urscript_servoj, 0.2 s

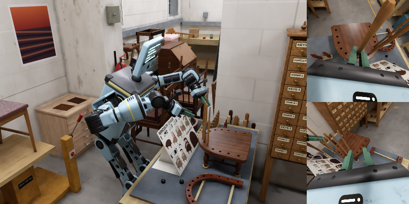R joints 149 69 -100 105 -71 46 -2, 578 -280 1205, 67 55 -50, 63 -77 -1, 30. L joints 127 35 -82 109 -116 68 54, 591 64 1121, 68 -34 -65, -44 -90 0, 9. Torso joints 409. Base. Camera 890 -1379 1755, -40 83 -39, 91 42 -2
servoj([2.5924, 1.1998, -1.7417, 1.8366, -1.2467, 0.8114, -0.0277]) # right
rq_move(186) # right
servoj([2.2103, 0.6118, -1.4341, 1.9062, -2.0273, 1.1876, 0.9460]) # left
rq_move(234) # left
set_torso([0.409])
set_base([0.000, 0.000, 0.0000])

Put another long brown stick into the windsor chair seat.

servoj([2.5933, 1.1997, -1.7410, 1.8371, -1.2467, 0.8117, -0.0268]) # right
servoj([2.2038, 0.4809, -1.4371, 1.8337, -2.0741, 1.2114, 1.0005]) # left
rq_move(254) # left
set_base([0.000, 0.000, 0.0001])
